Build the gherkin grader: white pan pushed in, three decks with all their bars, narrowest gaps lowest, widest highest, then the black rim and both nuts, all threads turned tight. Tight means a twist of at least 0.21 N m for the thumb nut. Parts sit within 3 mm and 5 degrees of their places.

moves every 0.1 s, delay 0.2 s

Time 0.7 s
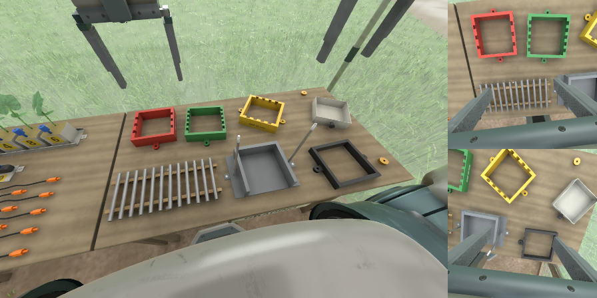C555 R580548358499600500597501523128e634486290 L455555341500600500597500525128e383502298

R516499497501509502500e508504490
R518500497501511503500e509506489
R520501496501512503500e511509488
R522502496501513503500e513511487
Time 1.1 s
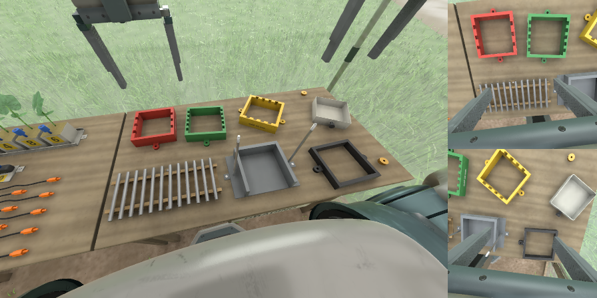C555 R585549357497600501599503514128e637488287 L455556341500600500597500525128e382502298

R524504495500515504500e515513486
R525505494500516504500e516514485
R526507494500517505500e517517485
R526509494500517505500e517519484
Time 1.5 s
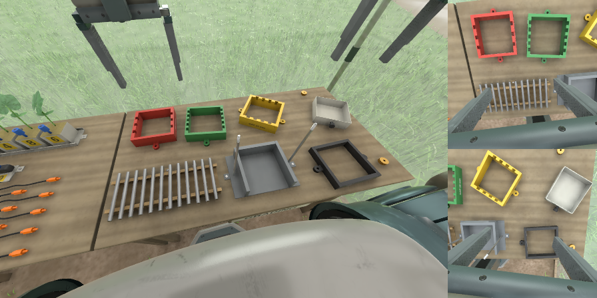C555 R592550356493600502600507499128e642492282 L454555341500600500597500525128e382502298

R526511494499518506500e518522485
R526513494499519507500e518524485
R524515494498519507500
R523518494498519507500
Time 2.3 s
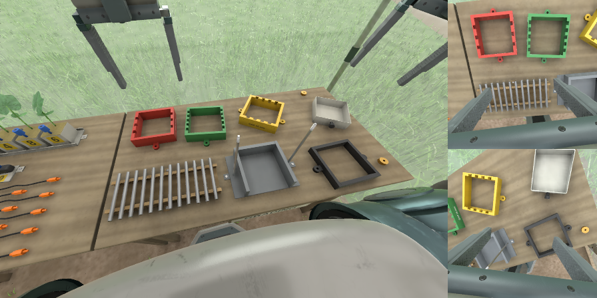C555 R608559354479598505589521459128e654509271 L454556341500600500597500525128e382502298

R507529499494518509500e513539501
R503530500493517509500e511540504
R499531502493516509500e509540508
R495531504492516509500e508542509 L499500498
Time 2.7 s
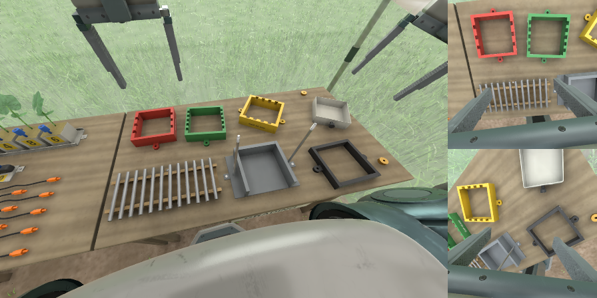C555 R612568353470595505576527440128e658521270 L454555341500600500597500525128e382502298

R490530506492515508500e506542513
R485530507492514508500e503539518
R481529509491513507500e501538521
R477527510491512507500e499537525
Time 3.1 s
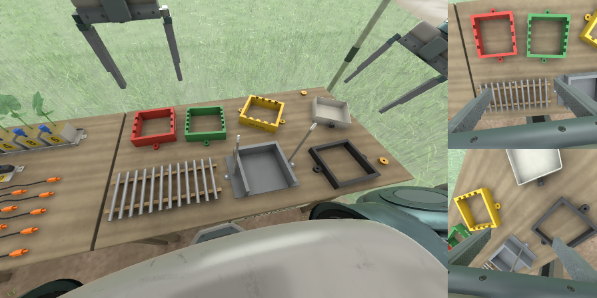C555 R611578355461592503561528426128e660533273 L454555341500600500597500525128e382502298

R474525512491511506500e497535529
R471523513491510505500
R469521513491509503500
R467518514491508502500
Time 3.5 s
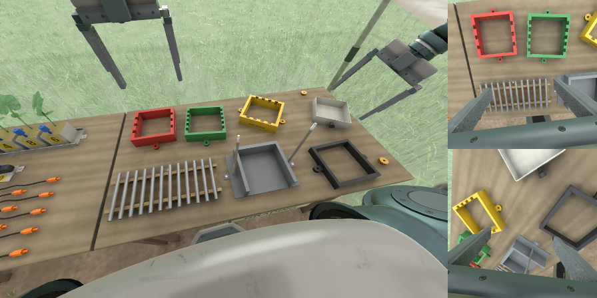C555 R605586358455589500549525417128e660542278 L454555341500600500597500525128e382502298

R466515514491508501500e488520536 Le501502502
R465513515491507500500e487516536
R465510515491507499500e485509537 Le501502502
R464508515492507497500e484505538
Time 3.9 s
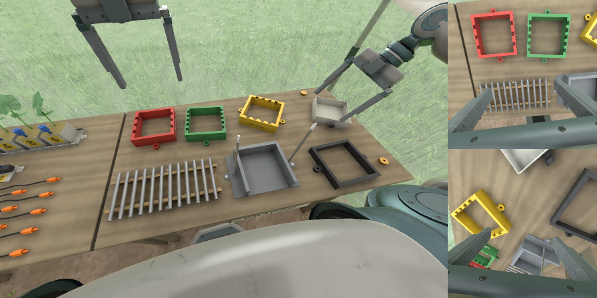C555 R594593363452588495540516410128e657551290 L454556341500600500597500525128e382502298

R467505515493507495500e483501537
R470503514493508494500e483498535
R474501514494509493500e483494533
R478500515494509492500e482490531 Le501500501
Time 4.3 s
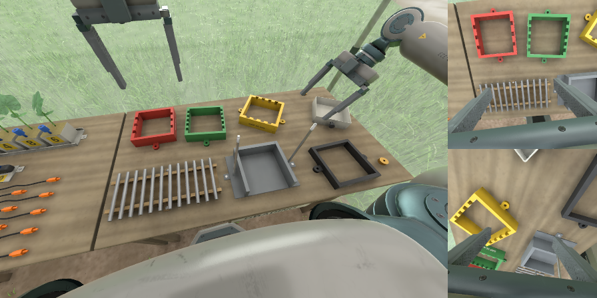C555 R583597368454588490533506406128e652552302 L454556341500600500597500525128e382502298

R482498515495510490500e482487529 Le502500501
R486497515496511489500e482485527
R489496515497512489500e482483525
R493494515498512488500e484482521
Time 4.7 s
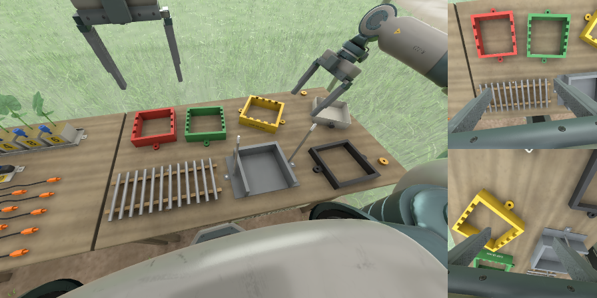C555 R576597373462592488523497403128e646549311 L454556341500600500597500525128e382502298

R496493515499512488500e484481520
R498491514499512488500e485479517
R500491514500512488500e485478516
R502490513500512489500e486479514
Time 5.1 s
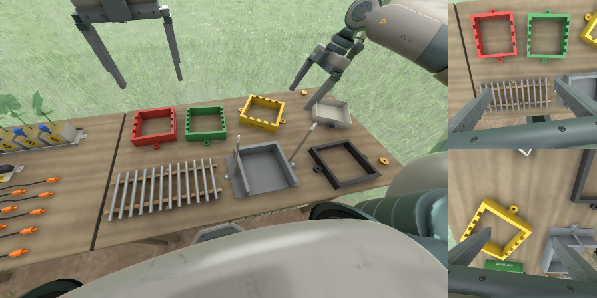C555 R574596379472596490509492401128e641542317 L454555341500600500597500525128e382502298

R503488513501512489500e486479513
R504488512502512490500e487479511
R504488511502511490500e488480509
R505488509502510491500e489482508
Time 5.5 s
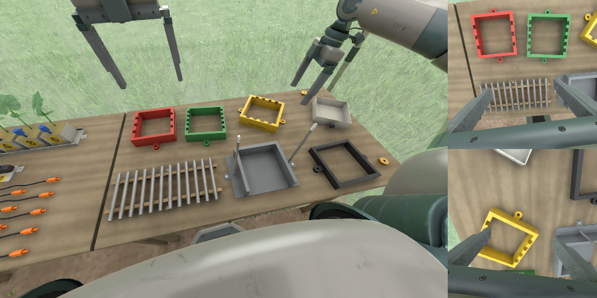C555 R575593383482598492496492400128e638537320 L454556341500600500597500525128e382502298

R505488508502509492500e490484507
R505489507502509493500e491485506
R505489506503508493500e492487505
R504490505502507494500e492488505
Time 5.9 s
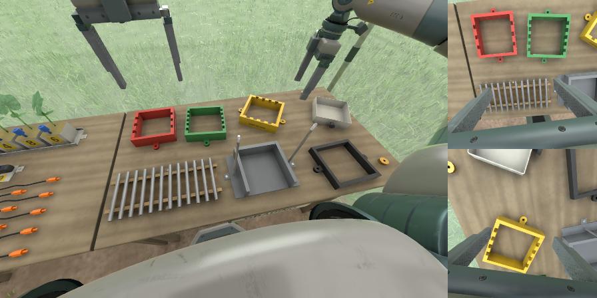C555 R577590386491599496484495401128e635531322 L454555341500600500597500525128e382502298

R504491504502505495500e493490504
R503493503502504496500e494490503
R502494502
R501496501501502498500
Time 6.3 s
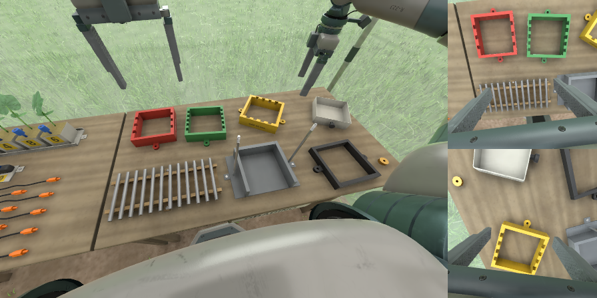C555 R578587388497600499476498403128e633527323 L454556341500600500597500525128e382502298

hold
R500498499
hold
hold
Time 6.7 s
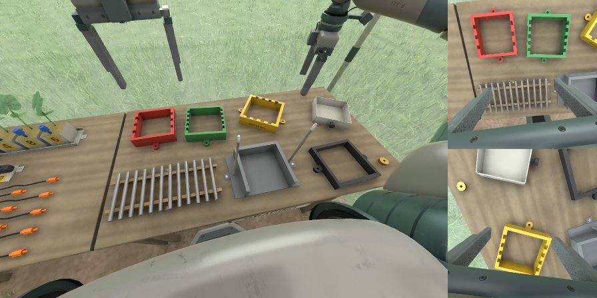C555 R579586389500600500473500404128e633525323 L454555341500600500597500525128e382502298

hold
hold
R499498498
R499497497
hold
R499498498
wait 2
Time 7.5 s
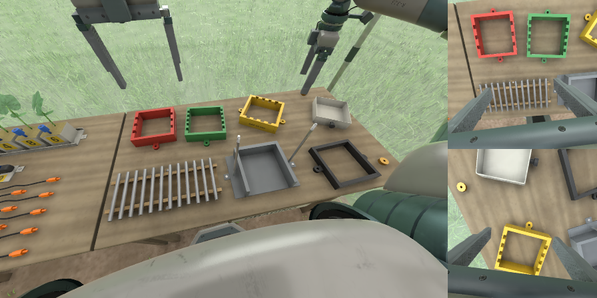C555 R579585389500600500473500404128e633525323 L454556341500600500597500525128e382502298

R499498499 L499498499
R499493499e498495502 L499493499e501496502
R499485499e498487502 L500486498e501488502
R499476498e498479502 L500477498e501480502
R499469498e498473502 L499470498e501474501
R499466498e498470502 L499466498e502471501
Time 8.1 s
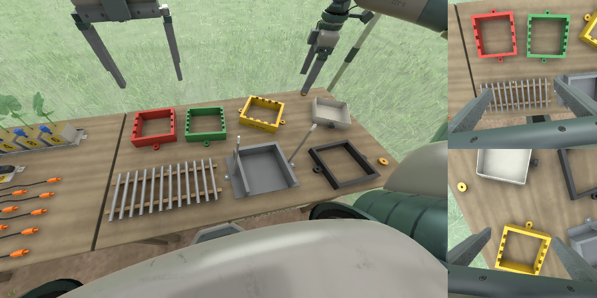C555 R579585389500600500473500404128e633525323 L454555341500600500597500525128e382502298

R499466499e497470502 L499466499e502471501
R499468499e498471502 L499469499e501473501
R500470499e498472502 L499471499e501474501
R500472499e498473502 L499473498e501475502
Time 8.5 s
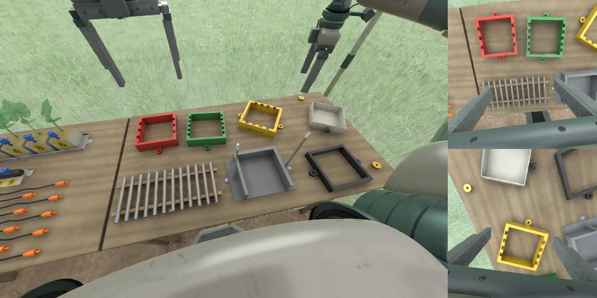C555 R579584389500600500473500404128e632524323 L454554341500600500597500525128e383500298

R499472498e498473502 L499473498e501474502
R499471498e498473502 L500472498e501474502
R499472498e498473502 L499473498e501474502
R499474498e498474502 L499475498e500475502
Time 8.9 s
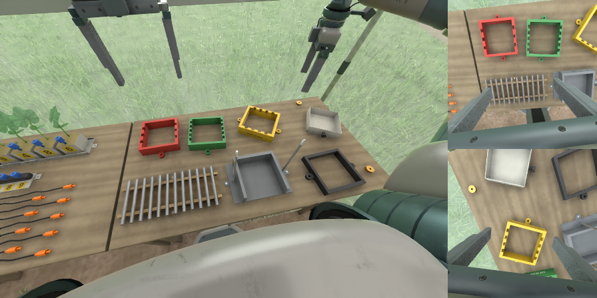C555 R579584389500600500473500404128e632524323 L454554341500600500597500525128e383501298

R499479499e499476502 L499480498e499478502
Re499484502 L499487499
R500493499
L499497499
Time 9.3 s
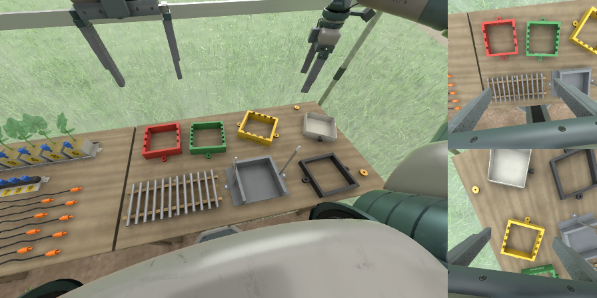C555 R579585389500600500473500404128e633524323 L455555341500600500597500525128e382501298

hold
hold
hold
B499497499
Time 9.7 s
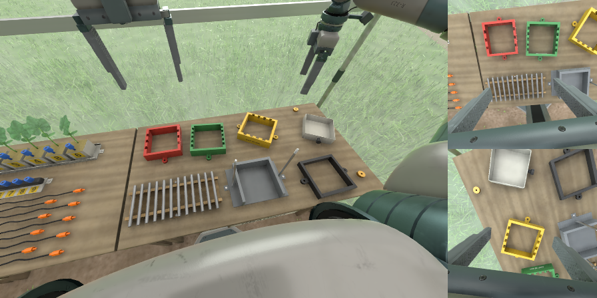C555 R579586389500600500473500404128e633525323 L455556341500600500597500525128e382502298

B494488498
B486475495
B479463493
B475455491
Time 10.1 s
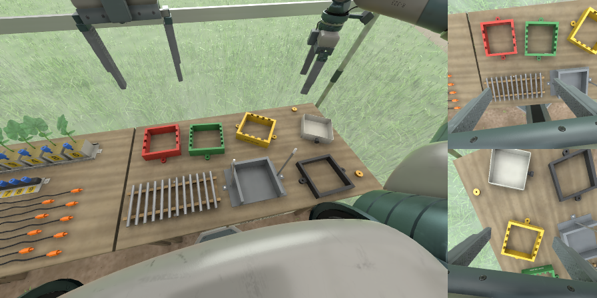C555 R580585389501600500473500404128e636525322 L455556341501600500597499525128e385502297

B473451490
B473452489
B476458491
B482468493
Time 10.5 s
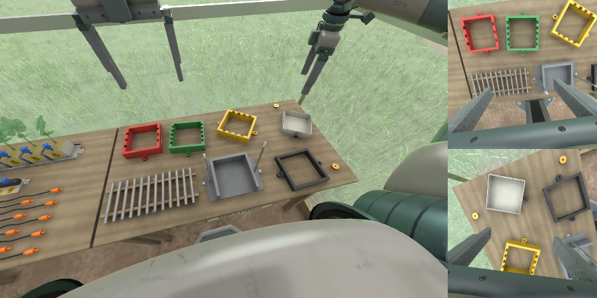C555 R579586389500600500473500404128e632525323 L454555341499600500597501525128e381502298

B489480496
hold
hold
hold
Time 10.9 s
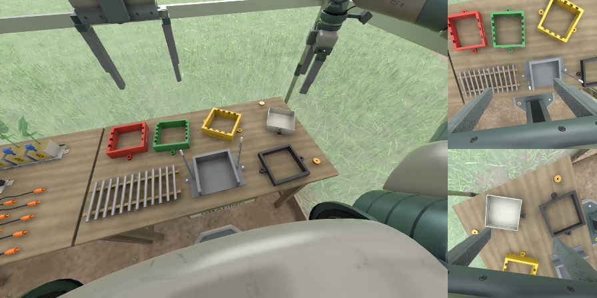C555 R577586389500600500473500404128e630525324 L453555341499600500597501525128e380502298

R500499498
hold
hold
hold
